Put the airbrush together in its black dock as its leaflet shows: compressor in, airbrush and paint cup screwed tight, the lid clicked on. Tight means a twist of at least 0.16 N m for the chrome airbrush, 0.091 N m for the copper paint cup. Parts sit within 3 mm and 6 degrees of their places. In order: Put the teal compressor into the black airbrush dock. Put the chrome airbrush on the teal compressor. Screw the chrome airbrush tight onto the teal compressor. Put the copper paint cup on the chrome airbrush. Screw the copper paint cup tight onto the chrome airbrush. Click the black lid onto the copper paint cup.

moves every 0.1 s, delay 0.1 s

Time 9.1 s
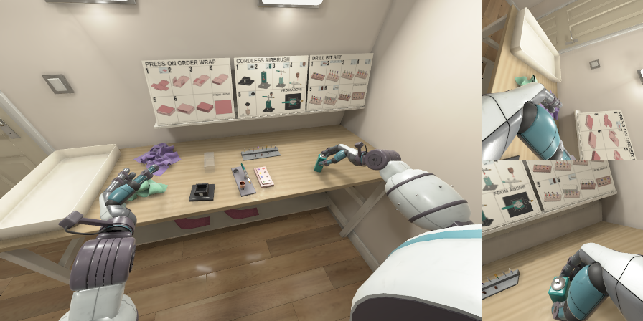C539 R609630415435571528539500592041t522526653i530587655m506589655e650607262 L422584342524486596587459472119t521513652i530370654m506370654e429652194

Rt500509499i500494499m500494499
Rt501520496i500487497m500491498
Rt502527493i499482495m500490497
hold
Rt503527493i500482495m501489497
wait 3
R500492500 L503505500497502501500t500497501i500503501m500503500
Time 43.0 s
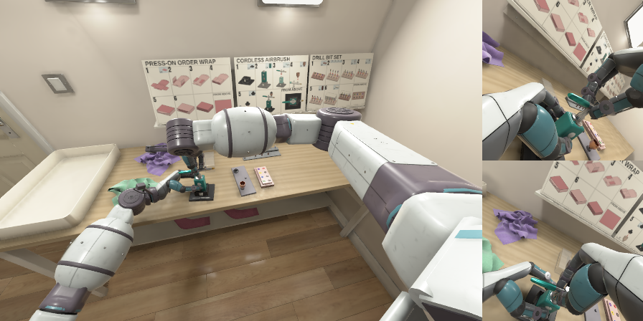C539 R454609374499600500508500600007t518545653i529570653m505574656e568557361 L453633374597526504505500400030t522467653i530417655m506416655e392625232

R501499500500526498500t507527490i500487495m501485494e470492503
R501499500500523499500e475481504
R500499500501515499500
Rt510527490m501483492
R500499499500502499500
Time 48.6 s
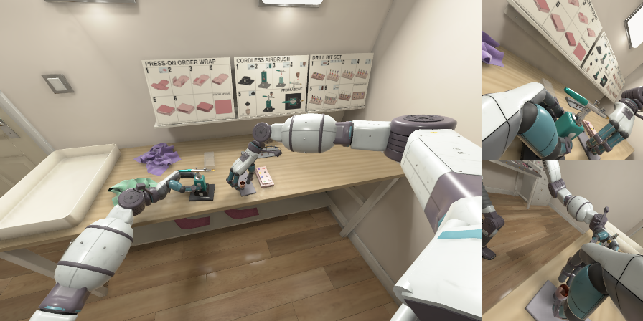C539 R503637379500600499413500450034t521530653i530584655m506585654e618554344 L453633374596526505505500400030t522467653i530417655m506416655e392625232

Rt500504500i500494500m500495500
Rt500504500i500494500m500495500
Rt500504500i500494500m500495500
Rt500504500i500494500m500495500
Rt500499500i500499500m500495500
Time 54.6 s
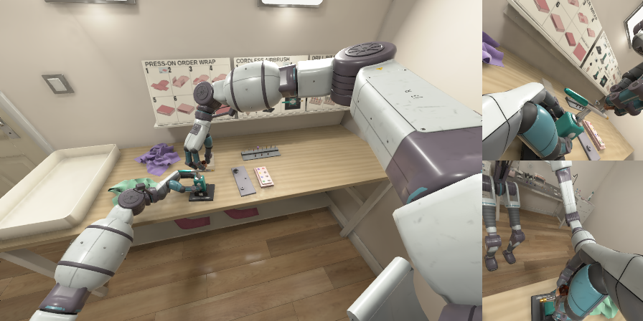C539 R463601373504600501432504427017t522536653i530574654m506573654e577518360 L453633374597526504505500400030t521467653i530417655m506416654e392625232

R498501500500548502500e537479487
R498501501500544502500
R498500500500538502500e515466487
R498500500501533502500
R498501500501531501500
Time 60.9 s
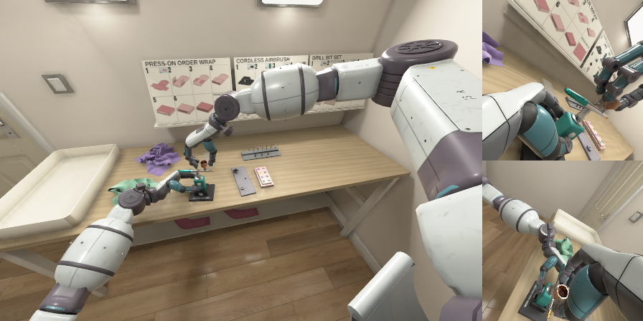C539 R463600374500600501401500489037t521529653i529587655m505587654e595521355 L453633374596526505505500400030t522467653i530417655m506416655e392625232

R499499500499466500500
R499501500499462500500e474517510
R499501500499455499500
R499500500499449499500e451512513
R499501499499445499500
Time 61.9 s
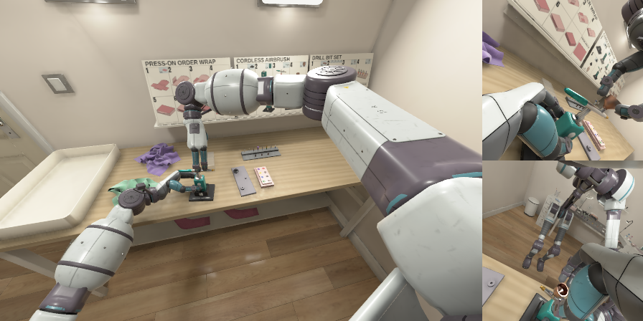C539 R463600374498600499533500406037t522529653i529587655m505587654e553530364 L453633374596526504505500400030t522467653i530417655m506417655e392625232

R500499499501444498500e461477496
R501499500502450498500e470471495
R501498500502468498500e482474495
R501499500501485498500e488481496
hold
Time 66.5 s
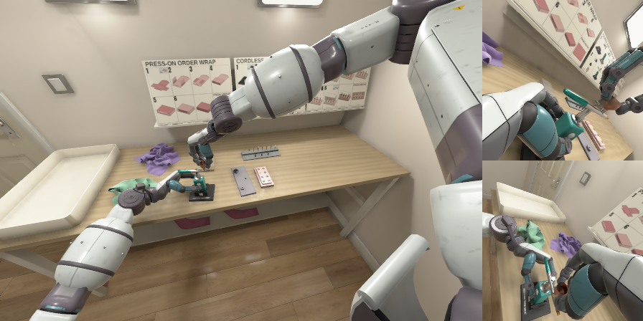C539 R463600374500600499424500565014t520539653i530578654m506568653e588498352 L453633374597526504505500400030t521468653i529418654m506417654e392625232

R499501499500542499500
R499501500501550499500
R498500500501555499500e444496511
R498500499501558498500e435494509
R498500499501559498500e432495506
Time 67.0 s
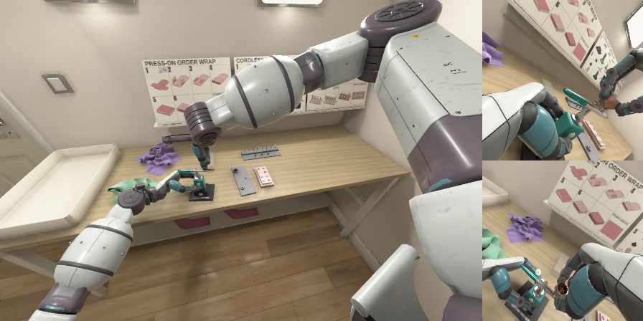C539 R463600374498600499497501600014t521538653i530578654m505567653e569503358 L453633374597526504505500400030t521468653i529417654m506417654e392625233

R499501499501559497500
R499499500500558497500e442501501
R499500500500542497500
R498499500500519498500e478497498
hold
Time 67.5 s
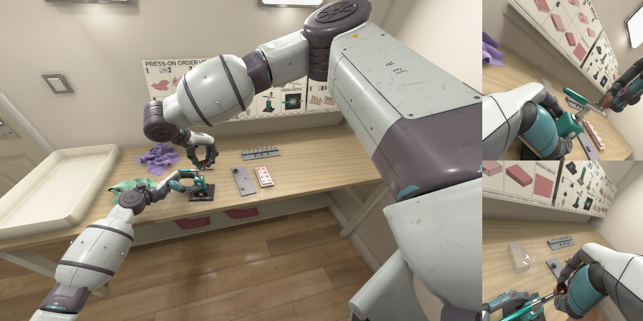C539 R463601374499600500576501565014t521539653i530579654m505567653e548504359 L453633374597526504505500400030t522467653i529417654m505417654e392625232

R501499500500500499500
Rt505514496i499489497m501499500
Rt502506499i500495499m500499500
Rt499500500i501500500m499500500
Rt500499500i500501500m500501500
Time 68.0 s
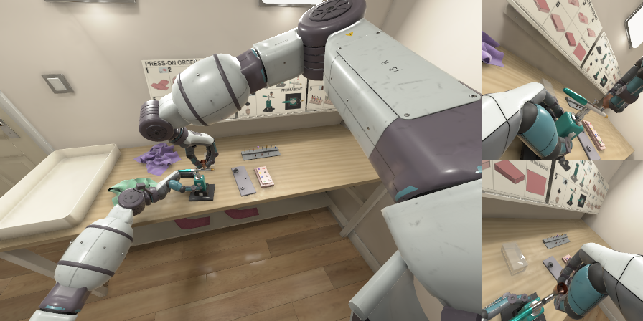C539 R463600374500600500577500564015t521538653i531579655m506567654e547503358 L453633374597526505505500400030t522467653i529417654m505417654e392625232

R500500500
Rt500500499i499501500m500502500
Rt500499500i500502500m500503500
Rt500495500i500506500m500508500
Rt501490500i500509500m500515500
Rt501493500i500506500m500516500
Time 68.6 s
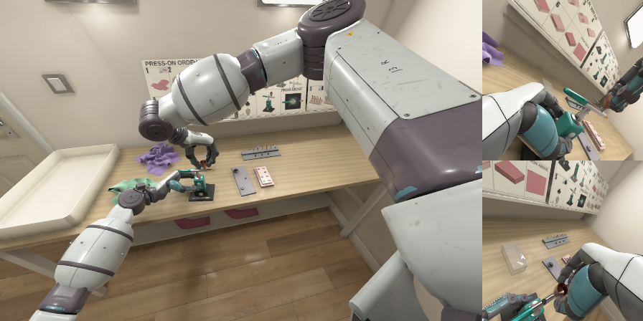C539 R463600374500600500577500564025t521533653i530584655m505574654e547503358 L453633374597526505505500400030t522467653i529417654m505417654e392625232

Rt500497500m500510500
Ri499499500
Ri499498500m500500501
R500500500500497500500
R500500500500492500500t500501500i500499500
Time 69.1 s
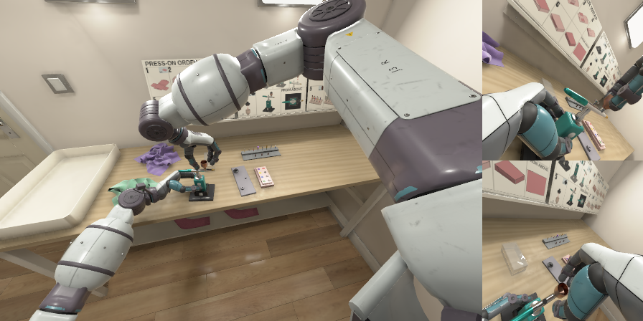C539 R463600374500600500576500565038t521528653i529587655m505587655e547503358 L453633374596526505505500400030t522467653i529417654m505417654e392625232

R500500500500479500500
R500500500500465500500e528493499
R501500500500453501500e541490497
R501500500499445501500
R501500499499442501500e562501495
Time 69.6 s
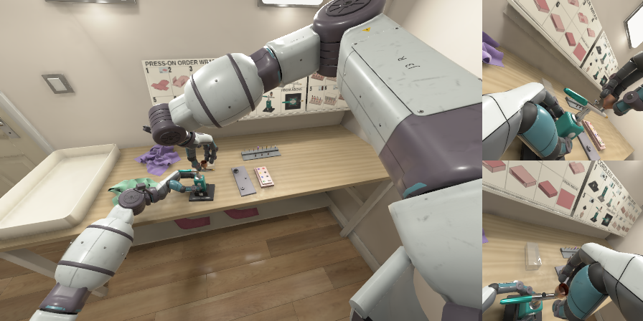C539 R463601374501600499520500598037t521529653i530587655m505587655e562500358 L453633374596526505505500400030t522467653i529417654m505417654e392625233

R501500499499441502500
R501500499500445502500e560508491
R501500500500450503500 Lt501474492i500519495
R500499500499455503500e539507491
R500499501499463502500e523497492
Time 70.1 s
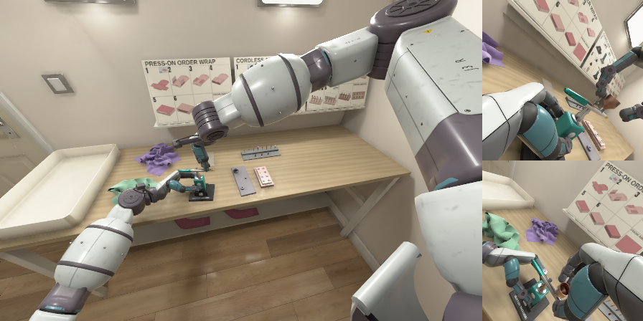C539 R463601374502600500438501579037t521529653i530587655m505587655e588503354 L453633374596526505505500400030t521467653i529417654m505417654e392625232

R500499501499470502500e512490493
R499500500499473502500
R499499501499474501500
R500499501499475501500e505510501
R499499501499476501500e512526504
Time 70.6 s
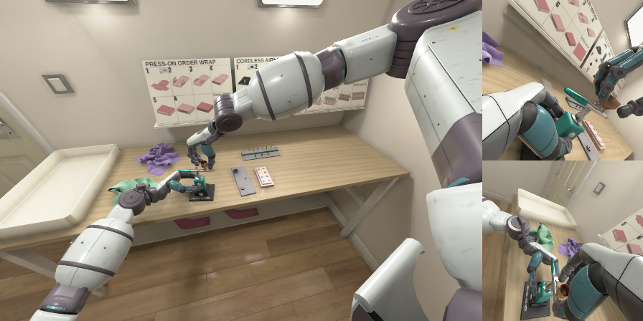C539 R463601374501600501407501536037t521529653i530587655m505587655e592501352 L453633374597526505505500400030t521467653i529417655m505417654e392625232

R499501501499476501500e514542507
R500500501499476501500e510543507
R500500500499475501500
R499500500499472500500
R499500500499468500500
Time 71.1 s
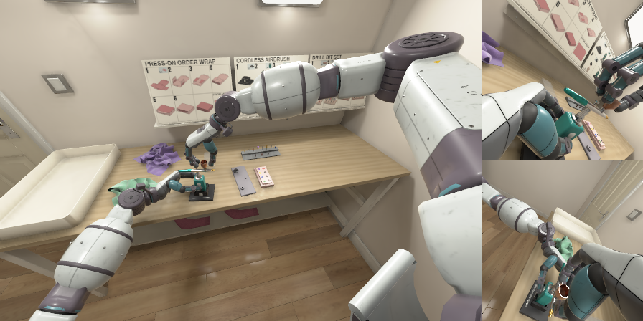C539 R463600374500600501400500492037t521529653i530587655m505587655e595519355 L453633374596526505505500400030t521467653i529417655m505417654e392625232

R499501500499465500500e482522509
R499501500499461500500
R498500500499454499500e459516513
R499502499499448499500
R498500500499444499500e442508512
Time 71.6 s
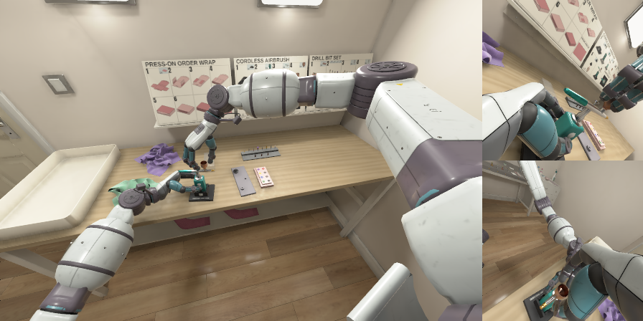C539 R463601374499600501431500428037t521529653i530587655m505587655e580530361 L453633374597526505505500400030t521467653i529417655m505417654e392625232

R499500500500442499500
R498499499500441498500e436496506
R499500499500441497500e439489502
R499499500501442497500e444487500
R499500500502442498500e456484497
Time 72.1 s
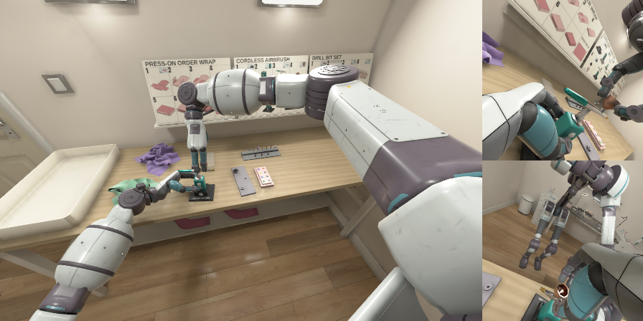C539 R463601374498600499527500404037t521529653i530587655m505587655e552529363 L453633374597526504505500400030t521467653i529417655m505417654e392625232

R500500500502441498500e461474495
R500498500501450498500
R500499499501472497500
hold
hold
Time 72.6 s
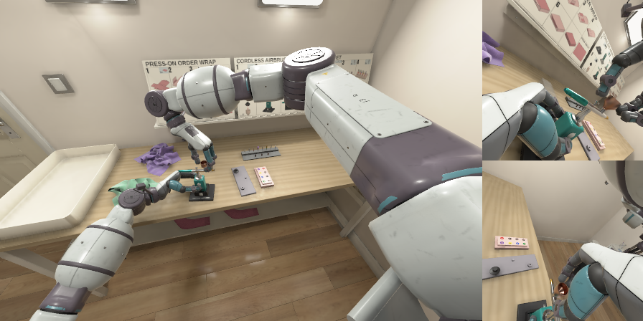C539 R463600374500600499587500450037t521529653i530587655m505587655e541522362 L453633374597526505505500400030t521467653i529417655m505417655e392625233

R501500501501500500500
hold
hold
Rt500502501i500497500m500496500
Rt500504501i500494500m500494500
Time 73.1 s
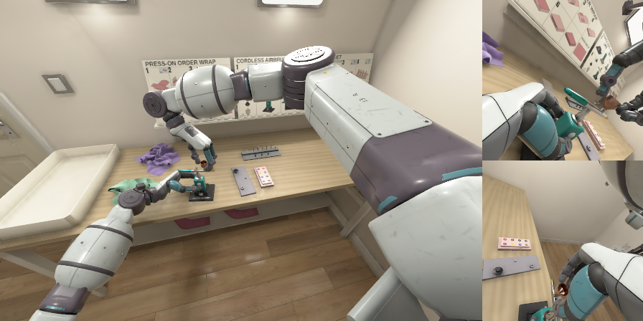C539 R463600374500600500587500450037t521529653i530587655m505586655e541522362 L453633374597526505505500400030t521467653i529417655m505417655e392625232

Rt500505500m500494500
Rt500506500i500494500m500494500
Rt500506500i500494500m500494500
Rt500505500i500494500m500494500
Rt500500499i500499500m500494500
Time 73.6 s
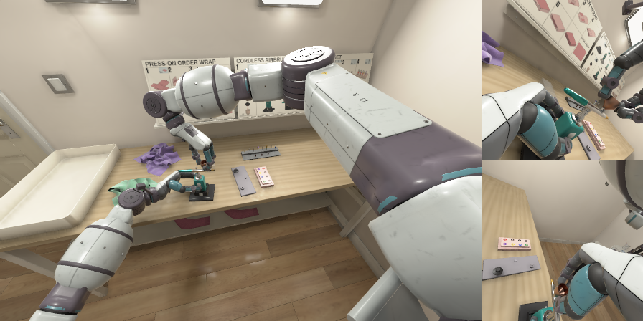C539 R463600374500600500587500450021t521536654i530579655m505577655e541522362 L453633374597526505505500400030t521467653i529417655m505417655e392625232

Rt500500499i500500499m500494499
Rm500494499
Rt500502499i500497499m501499499
R499500500500508500500t501509498i500492498m501499499e499499500
R499500500500530500500t501514497i500490498m501497499e507502501
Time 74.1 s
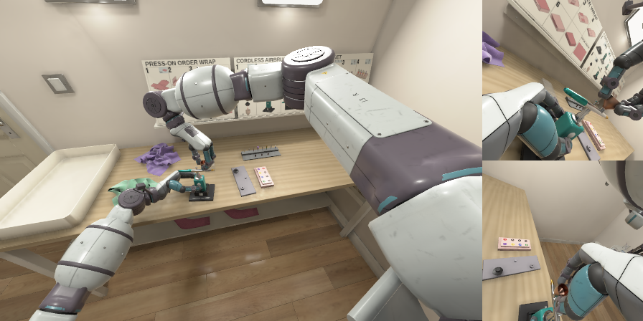C539 R463601374500600500585500447019t521536653i530578654m506571654e541522362 L453633374597526505505500400030t521467653i529417655m505417655e392625232

R500500500500549500500m500496499
R501500501500558500500t502514496i499490497m500495498e532508503
R501501502500559501500t502516496i499489497
R500500501499559501500t502517495i499487496m500495497e550503500
R501500500499559501500e556501498
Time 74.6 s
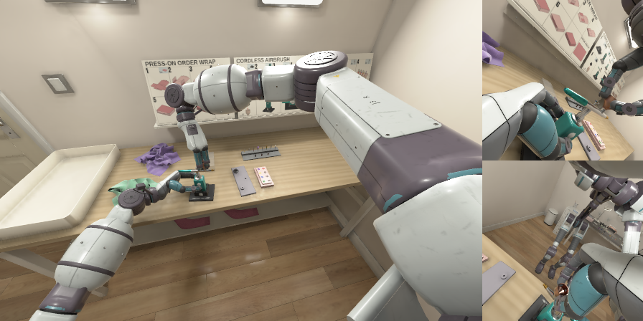C539 R462601374501600501515501401016t521537653i530577655m506570654e557525363 L453633374596526505505500400030t521467653i529417655m505417655e392625232

R501500501500560501500m500496498e559496495
R501500501500559502500t503517495e563494491
R501500500500556502500e559490488
R501500500500553502500e551485487
R500500500500547502500
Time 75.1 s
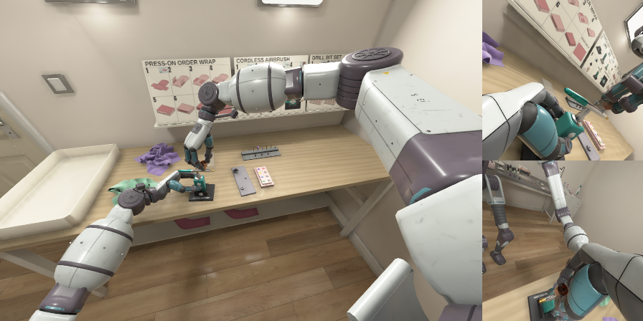C539 R463601374503600500423502436016t521537653i530577655m505570653e583519359 L453633374596526504505500400030t521467653i529417655m505417655e392625232

R501500500500541502500e530477487
R501500500501536502500
R500500500501531502500e508466489
R500500499501526501500
R500500499501523501500
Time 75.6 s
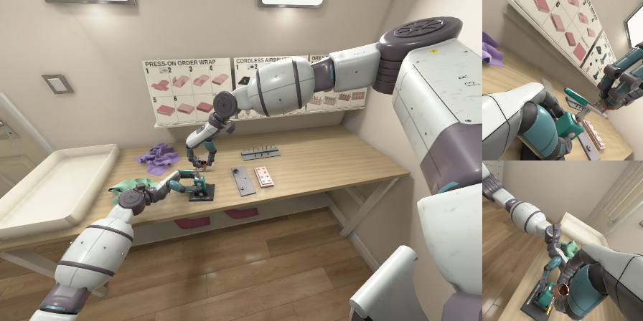C539 R463601374501600499400501498016t521537653i530577655m505569653e591504353 L453633374597526504505500400030t521467653i529417655m505417655e392625232

R501500500501521500500e492466491
R501500500501521500500e493478494
R500500499500522500500e498494498
R500500499500523500500e504510502
R500501499501524499500e509521505
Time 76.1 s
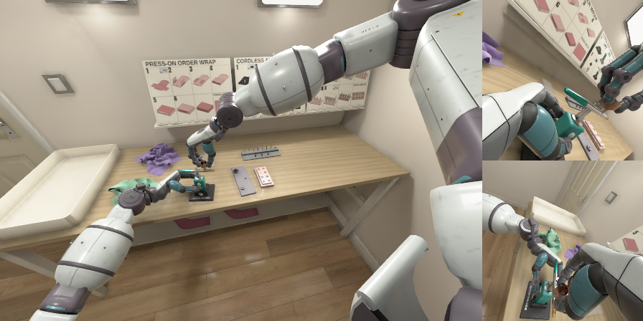C539 R463601374500600499407500537016t521537653i530577655m505570653e590497351 L453633374597526505505500400030t521467653i529418655m505417655e392625232

R500501500501525499500t504517495m501497499e508531508
R499500500501526500500
R500501500501532500500
R500501499501539499500
R499501499501546499500e462498510
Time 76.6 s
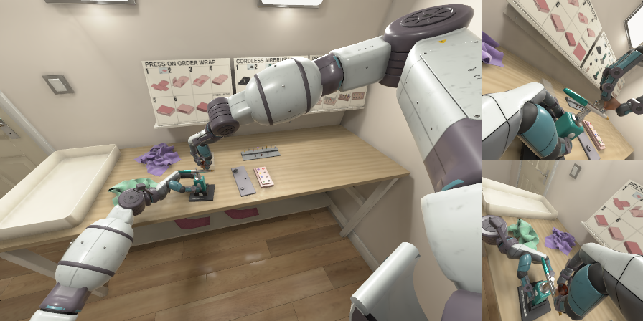C539 R463601374499600499437500578016t521537653i530577655m506570654e588507355 L453633374597526504505500400030t521468653i529418655m506417655e392625232

R498501500501552498500e446491510
R498500500501556498500
R498500500501558498500e434496508
R499500499501559498500e436500506
R499500499500559497500e439505504
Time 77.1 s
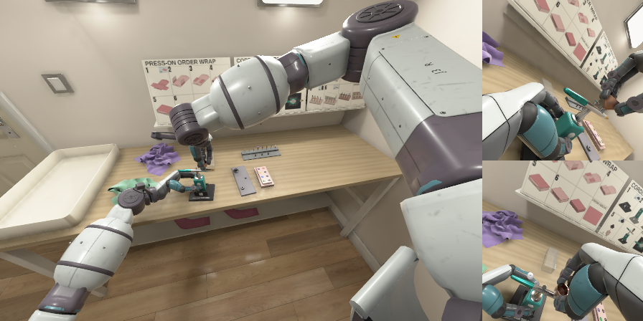C539 R463600374498600499528501596016t521537653i530577655m506570654e561504359 L453633374597526504505500400030t521467653i529417655m505417655e392625232

R499500499500552497500
R498500500500531498500
R500500500500511498500
hold
hold
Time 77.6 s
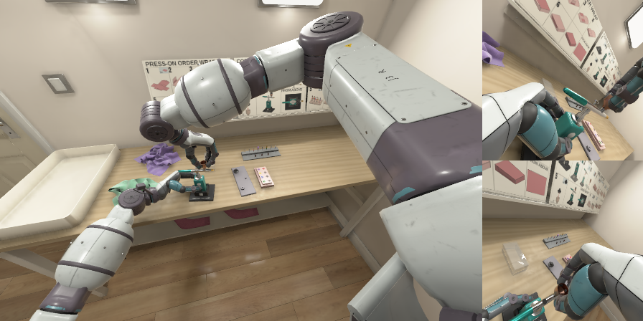C539 R463601374500600500577500564016t521537653i530577655m506570654e548508360 L453633374597526505505500400030t521467653i529417655m505417655e392625232

Rt502511497i500491497m500498499
Rt500503500i500498500m500499500
Rt500499500i500501500m500501500
hold
Rt500499500i500501500m500501500
Rm500501500
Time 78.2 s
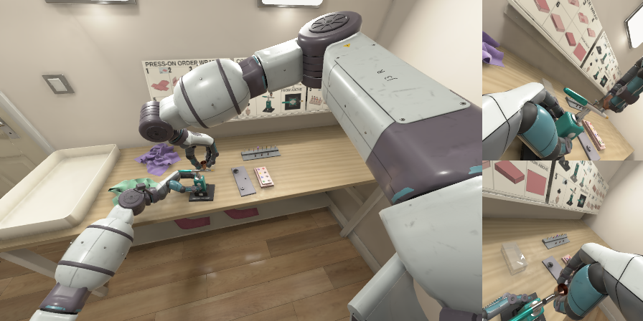C539 R463601374500600500577500564020t521535653i530580655m506571654e548508360 L453633374597526505505500400030t521467653i529417655m505417655e392625232

Rt500496500i500503500m500504500
Rt500493499i499507499m500510499
Rt500493500i499508499m501516500
Ri500505499m500513500
Rt500499500i500501500m500506500
Rt500501500
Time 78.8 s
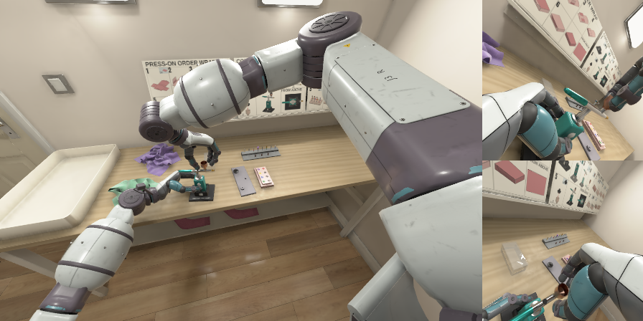C539 R463601374500600500577500564039t521528653i530587654m506588654e548508360 L453633374597526505505500400030t521467653i529417655m505417655e392625232

R500500500500499500500m500499500
R500500500500495500500e502496499
R500500500500486500500e507492498
R500500500500471500500
R500500500500458501500e535492498
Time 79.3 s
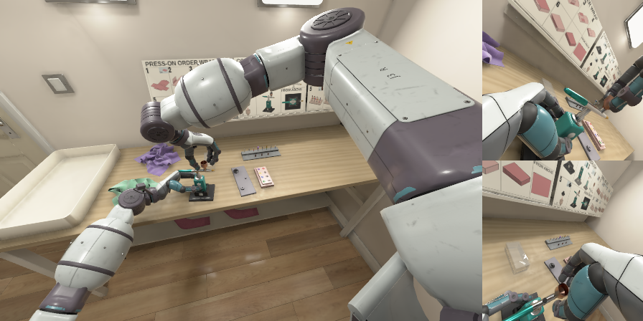C539 R463601374501600500567500574038t521529653i530587654m506587654e552505359 L453633374597526505505500400030t521467653i529417655m505417655e392625232

R501500500499449501500
R501500500499444501500e559500496
R501500499499441502500e565505493
R501500499500442502500e563505490
R501500500500448502500
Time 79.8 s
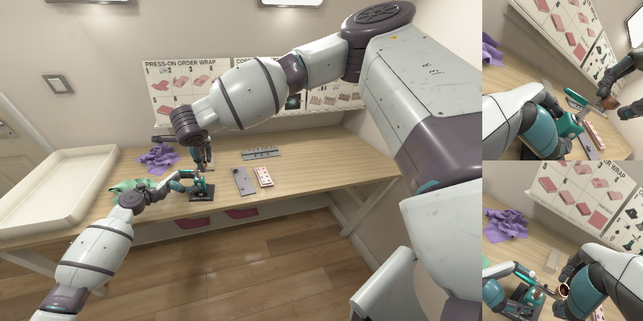C539 R463601374502600499478501598037t521529653i530587654m506587654e579505357 L453633374597526505505500400030t521467653i529417655m505417655e392626232

R500499500499453503500e546508490
R500499501499459503500
R500499501499466502500e520493492
R500500501498471502500
R499499501499473501500
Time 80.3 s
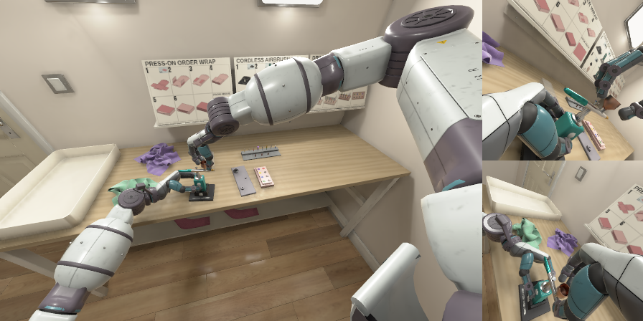C539 R463600374501600500415501552037t521529653i530587654m506587654e592504353 L453633374596526505505500400030t521467653i529417655m505417655e392625232

R500500501499474501500
R499499501499474501500e508520503
R499500501499474501500e511538506
R500501501499475501500e510542506
R500501501499475501500
